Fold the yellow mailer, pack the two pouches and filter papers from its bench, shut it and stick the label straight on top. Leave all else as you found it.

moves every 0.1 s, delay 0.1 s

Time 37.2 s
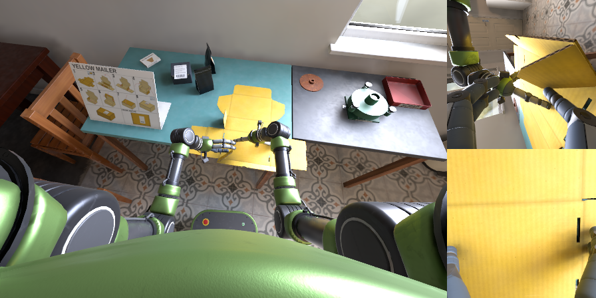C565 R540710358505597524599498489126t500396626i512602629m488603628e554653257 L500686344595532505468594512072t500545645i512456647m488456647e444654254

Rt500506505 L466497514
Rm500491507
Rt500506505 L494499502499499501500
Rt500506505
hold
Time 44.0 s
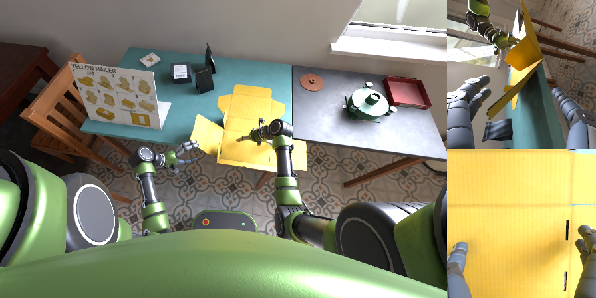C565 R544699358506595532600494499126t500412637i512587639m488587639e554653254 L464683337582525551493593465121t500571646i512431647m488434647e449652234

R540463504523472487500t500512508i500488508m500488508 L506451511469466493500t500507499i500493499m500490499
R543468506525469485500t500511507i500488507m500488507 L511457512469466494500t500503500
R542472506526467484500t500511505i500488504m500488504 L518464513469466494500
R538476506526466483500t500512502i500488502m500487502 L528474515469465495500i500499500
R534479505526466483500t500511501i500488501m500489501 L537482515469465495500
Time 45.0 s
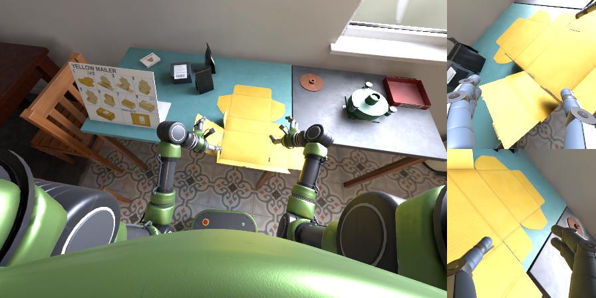C565 R570681364480552583553435554088t500446646i512551647m488552647e556653249 L491669347525575561563535431126t500575646i512426647m488426646e443654247

R519490504522463483500t500505500i500496500m500496500 L562512491468466497500
R519490505522463483500t500519499i500486500m500486500 L561513484468466497500
R519489505521463483500t500504500i500498500m500497500 L561514480467466498500
R519489505520463483500t500513499i500489499m500489499 L558517478468468498500
R519489505520463483500t500495500i500503500m500502500 L554522479470471499500
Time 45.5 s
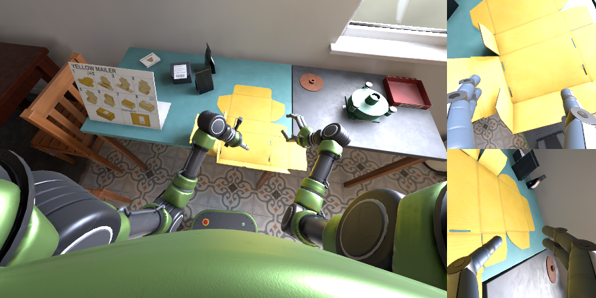C565 R577676366448536577507412547063t500460645i512540646m488540647e562652257 L515676340505596529591508458126t500575646i512426647m488426646e451652263

R519489506519463483500 L542533482476477500500
R518488507519462483500 L530544486483483500500
R518487507519462483500 L516556491490490500500
R518487507518462483500 L507561495
R517487507518462484500 L501547497
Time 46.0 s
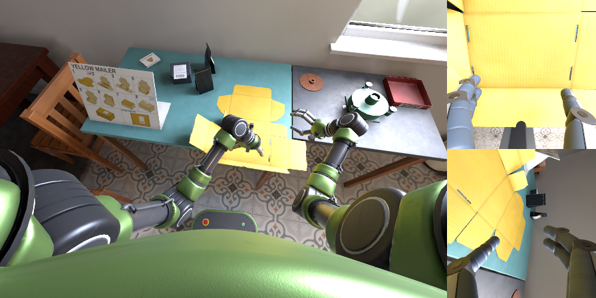C565 R583672368423534554472406519072t500455646i512544647m488544647e572647271 L525693336500599510597502476126t500575646i512426647m488426646e456651266

R516488507516463484500
R512491504512473489500 L499509499
R506495501506485493500
hold
hold
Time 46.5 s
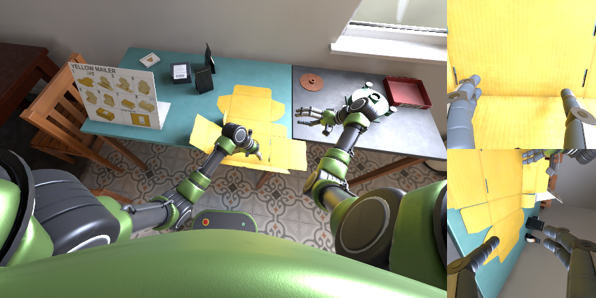C565 R588670369414540531456411492072t500455646i512544647m488544647e579642280 L525700335501599510597502476126t500575646i512426647m488426646e455651265

hold
hold
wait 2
R498499500 L498499499
hold
hold
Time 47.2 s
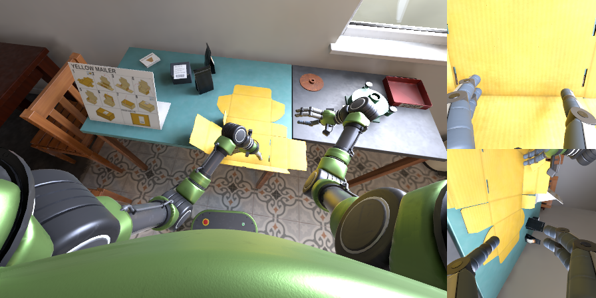C565 R587670370414540531456411493072t500455646i512544647m488544647e579642280 L525700336501599510597502476126t500575646i512426647m488426646e455651265

R498499499
hold
L499499499
hold
L499503499
L498512498
L498518498
L498521497
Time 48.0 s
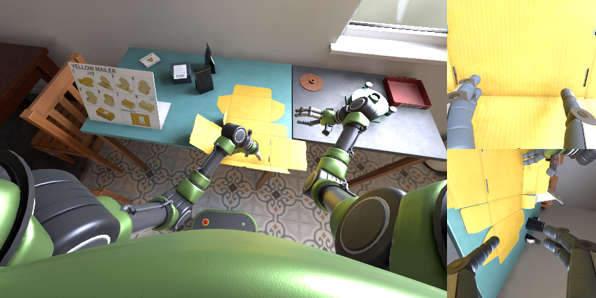C565 R587670370414540531456411493072t500455646i512544647m488544647e579642280 L525703335501599510597502476126t500575646i512426647m488426646e455651265

L498517497
L499511498
hold
hold
L498504498500501500500
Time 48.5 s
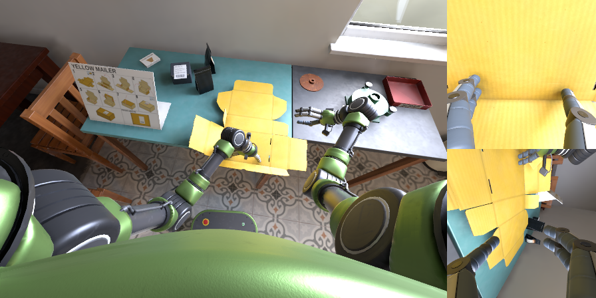C565 R587670370414540531456411492072t500455646i512544647m488544647e579642281 L525706335501599511597501476126t500575646i512425646m488426646e455652265

hold
Lm500501501
hold
R499502499 Lt500499500i500502501
R500522499
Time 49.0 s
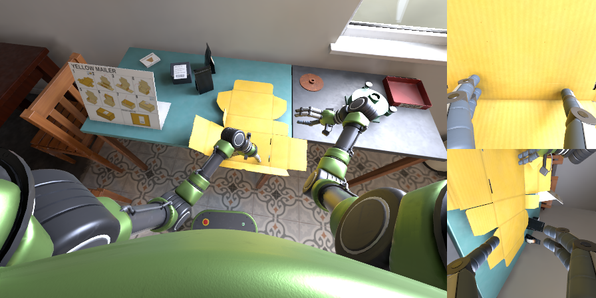C565 R587670370414540531456411492072t500455646i512544647m488544647e579642280 L525706335502599511597501476126t500575646i512425646m488426647e455652265

R500545500
R499562500501500500500 Lt500499500
R495564501
R486552501 Li500502501
R477536503
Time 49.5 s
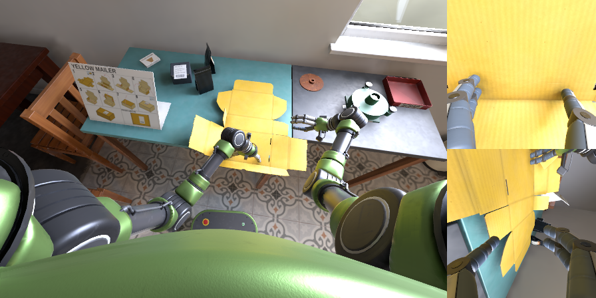C565 R586691370413539531457410492072t500455646i512544647m488544647e579642281 L525706335501599511597502476126t500575645i512425646m488426647e455652264

R470519504500500499500 L498503499
R468508504 L498500499i500503501
R476502503 L498493500
L498487503501500499500
R494499500 L498484516506500498500t500499501i500502501m500501500
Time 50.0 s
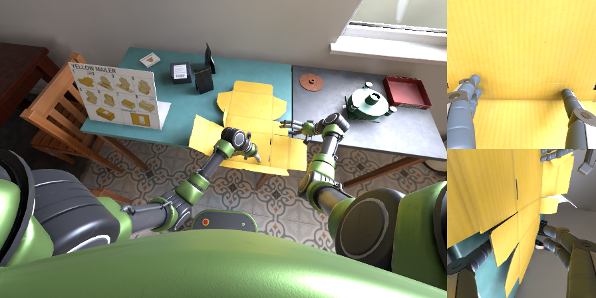C565 R576696372414540531456411492073t500454646i512544647m488544647e574644279 L525705335501599511597501475126t500575645i512427647m488426647e455652264

R498498499 L498486531513500498500i500499500
L497491547519500497500m500500499
Rt500501500 L496497555522500497500
L496504550519499497500t500501500
L496510538515500497500m500499500
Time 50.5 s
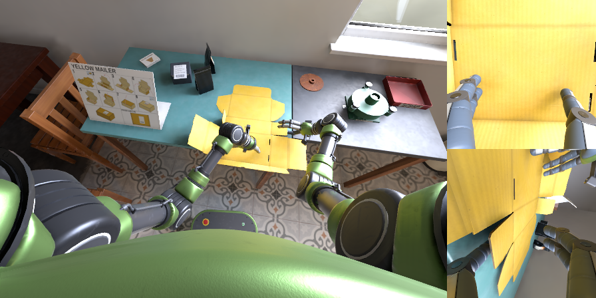C565 R576696372414540531456411492073t500454646i512544647m488544647e574644279 L524702353505594533597503476126t500575646i512426647m488427646e455651267

L497517522510500498500
L498520510505500499500
L499517502t500499500
hold
Rt500502500 Lt500497500
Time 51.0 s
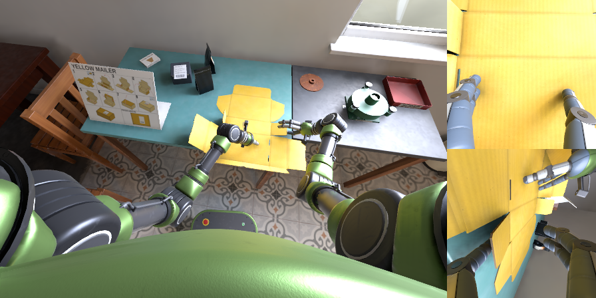C565 R576696372414540531456411491073t500454646i512544647m488544647e574644280 L524705360507591541597503476126t500577645i512426647m488424645e456651270

Lm500503502
Lt500497501m500504502
Lm500505503
Lt500497502
Lm500507503
R500500502 Lt500496502
Lt500496502m500508502
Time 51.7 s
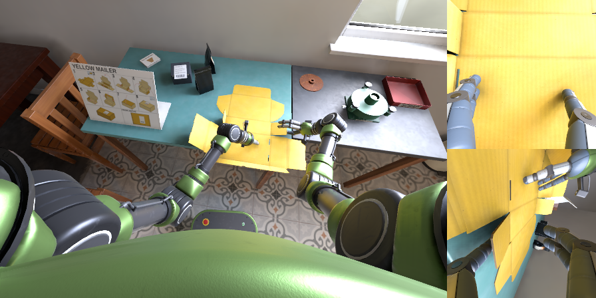C565 R576696373414540531456411492073t500454646i512544647m488544647e574644280 L524705360507591541597503476126t500577645i512426647m488423646e456651270

Rt500502500
Lm500509503
Lt500495503
Lt500494503m500510504
hold
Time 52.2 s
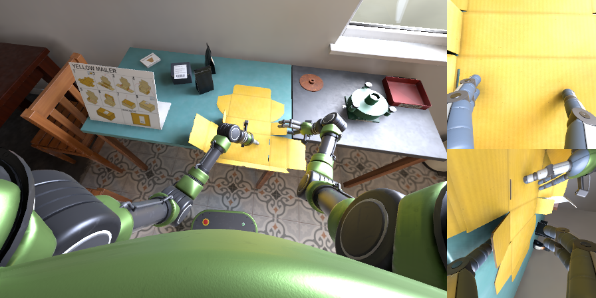C565 R576696373414540531456411492072t500455646i512544647m488544647e574644281 L524705360507591541597503476126t500577645i512426647m488423645e456651270

R495492501500500502500 Lm500511504
R488480502501499504500 Lt500493503
R477470503501499505500 Lm500512505
R468468505 Lt500493502m500513505
R459474507
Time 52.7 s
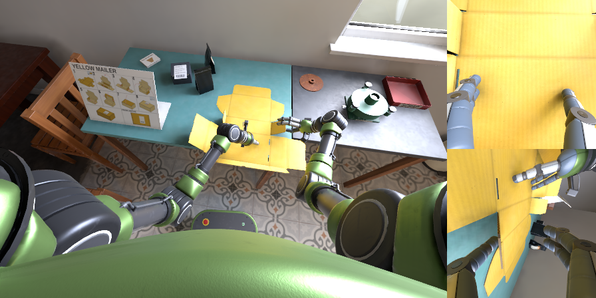C565 R571688374412536531459409491072t500455646i512544647m488544647e572645279 L524705360507591541597503476126t500576645i512426647m488423645e456651270

R454484508 Lt500492502m500514505
R452497508 Lt500492503m500515506
R453510508501500501500
R457524507 Lm500516506
R465534506 Lt500491504m500516506
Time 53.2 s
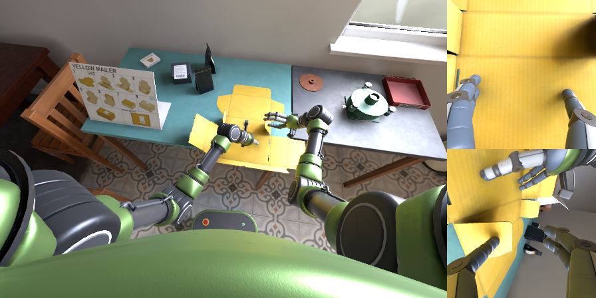C565 R553687377412535531460409490071t500456645i512544647m488544647e565647277 L524705360507591541597503476126t500577644i512426647m488423646e456651270

R475534504 Lm500517506
R486524502 Lt500490504
Rt500499500 Lm500518505
Rt500496500
Rt500493500 Lt500489504m500519505
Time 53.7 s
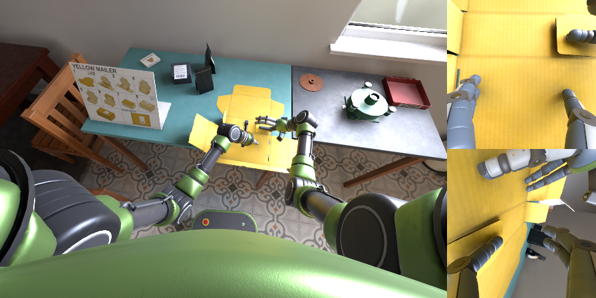C565 R547695378412535532460409489066t500461645i512544647m488544647e564647278 L524705360507591541597503476126t500577645i512426647m488423645e456651270

Rt500491500
Rt500490500 Lm500520506
Rt500489500
Rt500488501 Lt500488505m500521507
R498504500t500487501 Lm500522507
R499503500499500500500t500500501i500496500m500496500
R504495500498500498500t500504501i500495500 Lt500487505m500523507
R510485500498500495500t500505500m500495500
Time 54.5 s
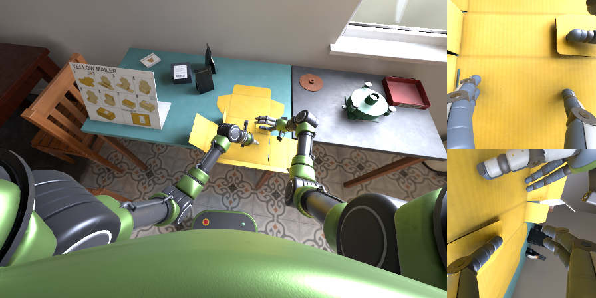C565 R547695378412536531459409490064t500461646i512542647m488542647e564647278 L524705360507591541597503476126t500577645i512426647m488423646e456651270

R516476501498500493500t500505500i500495500m500495500 Lm500524507
R520474501497501491500t500505500i500495500m500495500 Lt500486505
R522479501497502488500t500505500i500495500m500495500 Lm500525507
R524486502496503486500t500505500i500495500m500495500
R524492503496503484500t500505500i500495500m500494500 Lt500485505m500526507
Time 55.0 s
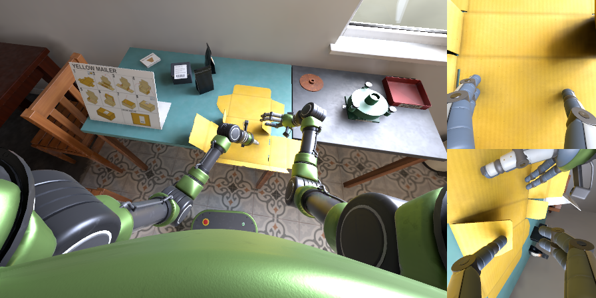C565 R556686378420551532445417495048t500469646i512535647m488534647e564647278 L524705360507591541597503476126t500577645i512426647m488424646e456651270

R523497504496503483500t500506500i500495500m500494500
R520502504496503483500t500506500i500495500m500494500 Lm500527507
R517505504496504483500t500506500i500494500m500494500 Lt500485505
R514507504496504483500t500506500i500494500m500494500 Lm500528507
R511507504496504483500t500506500i500494500m500494500 Lt500484505
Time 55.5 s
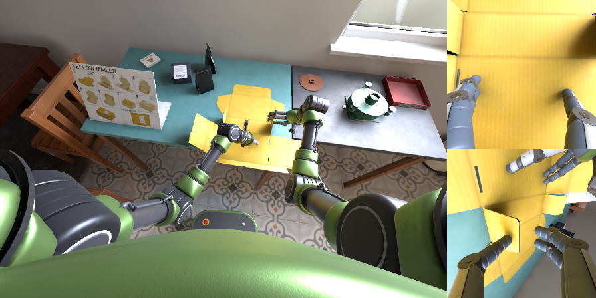C565 R563687379434568532429430502033t500477646i512528647m488527647e564646280 L524705360507591541597503476126t500576645i512426647m488424646e456651270

R507506504496503484500t500506500i500494500m500494500
R504505504496503486500t500506500i500494500m500494500 Lm500529507
R502505504496503486500t500506500i500494500m500494500
R501505504497503487500t500506500i500494500m500494500 Lm500530508
R500505504497503487500t500506500i500494500m500494500 Lt500484506
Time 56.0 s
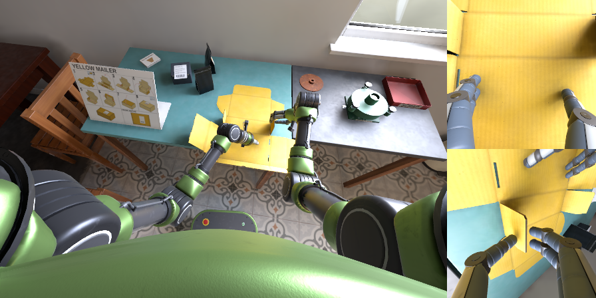C565 R566690381451582530416446509016t500486646i512519647m488518647e561645282 L524705360507591541597503476126t500576645i512426647m488424646e456651270

R501505504497503488500t500506500i500494500m500494500
R501504504497502490500t500506500i500494500m500494500 Lm500531507
R502503503497500493500t500506500i500494500m500494500
R501502502497499495500i500494500m500494500
R501502501t500500499i500494499m500498499 Lm500531507
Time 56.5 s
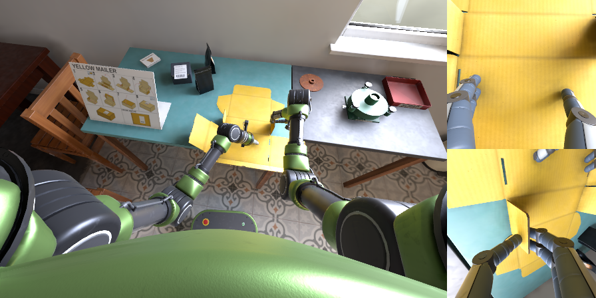C565 R567691382463589527410459512001t500493646i512511647m488512648e559644284 L524705360507591541597503477126t500576645i512426647m488425646e456651270

R502503501498499497500t500502499i500498499m500496498
R502503501498499498500t500508497i500495498m500493497 Lt500483506
R502503501498499498500t500514494i500492496m500489496
R502503501498499498500t500516492i500488495m500487495 Lt500483505
Rm500486494 Lm500531507
